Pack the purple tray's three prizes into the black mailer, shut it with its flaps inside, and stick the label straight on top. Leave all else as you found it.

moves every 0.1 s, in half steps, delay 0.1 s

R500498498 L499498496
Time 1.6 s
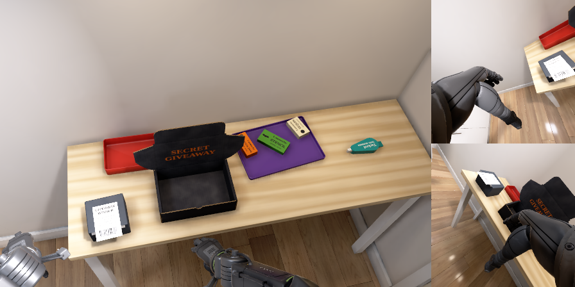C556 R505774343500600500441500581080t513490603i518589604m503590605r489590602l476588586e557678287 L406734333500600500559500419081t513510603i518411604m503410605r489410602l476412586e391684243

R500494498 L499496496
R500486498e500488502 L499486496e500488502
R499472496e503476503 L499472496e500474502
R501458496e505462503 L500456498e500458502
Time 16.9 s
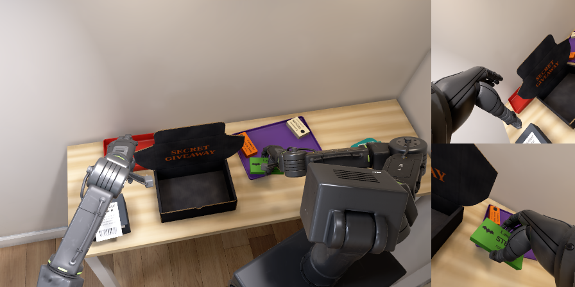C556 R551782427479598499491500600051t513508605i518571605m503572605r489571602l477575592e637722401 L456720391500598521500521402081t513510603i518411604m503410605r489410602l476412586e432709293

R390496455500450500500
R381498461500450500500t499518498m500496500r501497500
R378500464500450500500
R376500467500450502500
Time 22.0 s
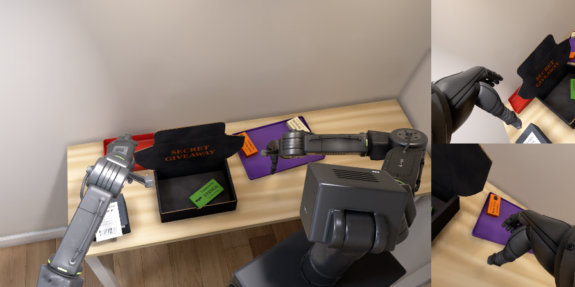C556 R558782431491597479498521598066t512500605i518579605m503579605r490579602l477580590e636718404 L456720391500598521500521402081t513510603i518411604m503410605r489410602l476412586e432709293

R548506579510546500500
R546506579510546498500e491500506
R546504577510546500500e488498509
R544504578510544500500e484502510
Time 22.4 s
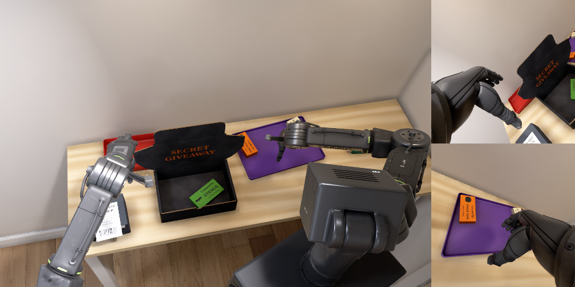C556 R567783445487598486524517596066t512500605i518579605m503579605r490579602l477580590e637717403 L456720391500598521500521402081t513510603i518411604m503410605r489410602l476412586e432709293

R544506578510546500500
R544506578510546500500
R546506579510546498500
R544504580510546498500
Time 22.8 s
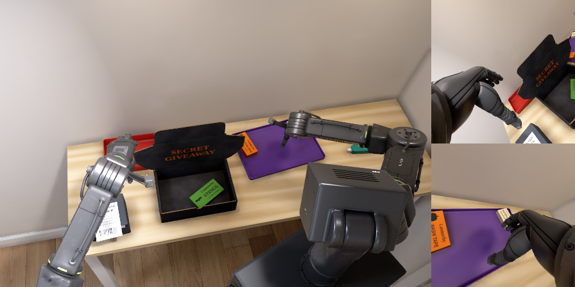C556 R574784458485599495548512587066t512500605i518579605m503579605r490579602l477580590e634718405 L456720391500598521500521402081t513510603i518411604m503410605r489410602l476412586e432709293

R544506580512546497500
R544506578512546499500
R544506578512544499500
R544506578510544500500
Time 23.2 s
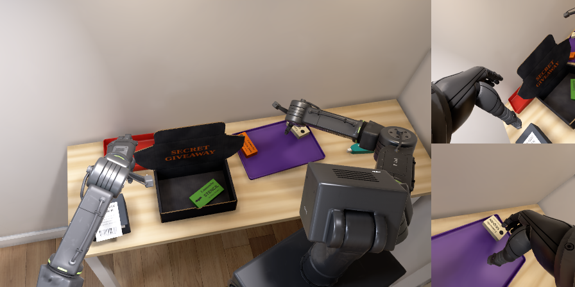C556 R581785472485599504569507572066t512500605i518579605m503579605r490579602l477580590e629720407 L456720391500598521500521402081t513510603i518411604m503410605r489410602l476412586e432709292

R541504574510544500500
R529502552508532498500
hold
hold
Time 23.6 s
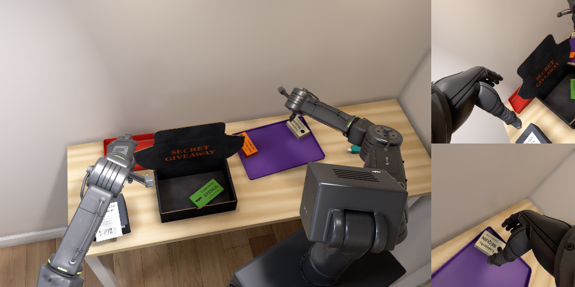C556 R588786485487598512585505553066t512500605i518579605m503579605r490579602l477580590e621723409 L456720391500598521500521402081t513510603i518411604m503410605r489410602l476412586e432709292

hold
hold
hold
R499530502497500486500t500501500i500498500r500497500l500498501
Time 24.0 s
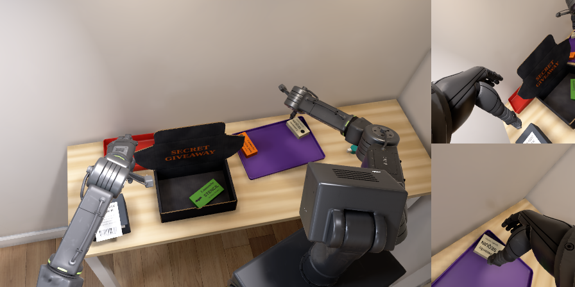C556 R589786486488598513586503551066t512500605i518579605m503579605r490579602l477580590e619723410 L456720391500598521500521402081t513510603i518411604m503410605r489410602l476412586e432709292

R497558505494502477500t500506501i500496501m500498500
R497568503494502477500t500502500i500498500r500499500
R498556500t500503500i500498500m500499500r500499500
R500544498t500509500i500495500m500498500
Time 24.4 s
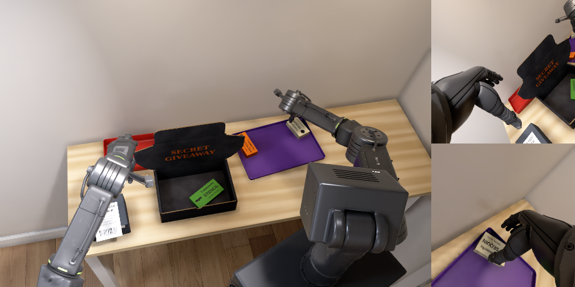C556 R589794487497599511586497550061t513503605i518576606m503577605r490577602l477578591e611727411 L456720391500598521500521402081t513510603i518411604m503410605r489410602l476412586e432709292

R503538497t500499500i500499500m500499500
R501538496i500502500
R501536498
hold
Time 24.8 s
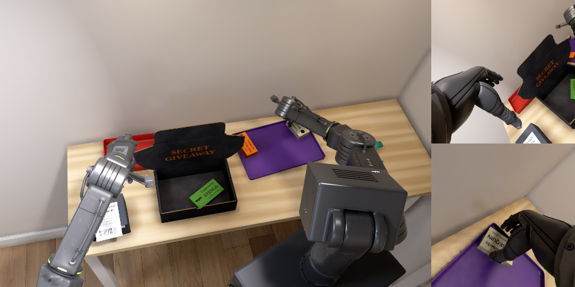C556 R589801487500599510586495550058t512504605i518574605m503576605r490576602l477578591e606730410 L456720391500598521500521402081t513510603i518411604m503410605r489410602l476412586e432709292

R501512498
hold
hold
hold
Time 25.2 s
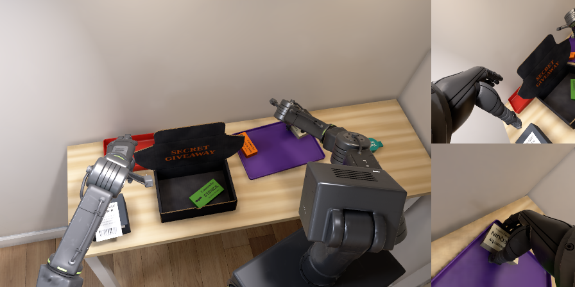C556 R589804487500599510586495550061t512503605i518576605m503576605r490576602l477578591e604731409 L456720391500598521500521402081t513510603i518411604m503410605r489410602l476412586e432709292

hold
Rt500503500i500495500m500495500r500495500l500496501
Rt500509500i500490500m500489500r500490500l500490501
Rt500510500i500494500m500495500r500494500l500493501
Ri500495500m500495500r500495500l500495500
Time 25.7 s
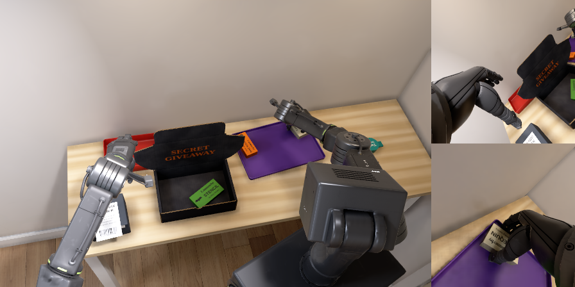C556 R589804487500599510586495550053t512506605i518571606m503571605r490571602l477573592e604731409 L456720391500598521500521402081t513510603i518411604m503410605r489410602l476412586e432709292

Rt500500499i500498500m500499500r500494500l500495500
Rt500506499i500494499m500496499r500499500l500496500
Rt501515498i499492499m500496499r500498499
Rt501518498m500496499r500498499
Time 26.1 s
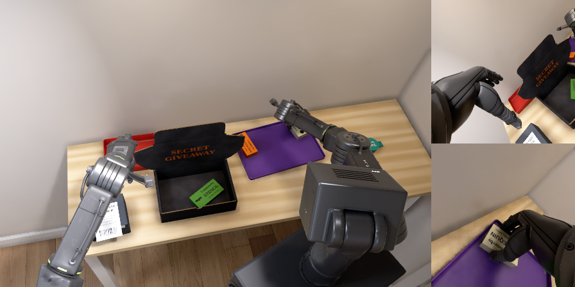C556 R589804487500599510586495550047t513507604i518567605m503568605r490567603l477565592e604731409 L456720391500598521500521402081t513510603i518411604m503410605r489410602l476412586e432709292

R500476498t501520498i500490499m500493499l500499500e506486509
R499440496i500489499l500496500
R496416491500496500500t500519498
R492412477501490504500t499518498
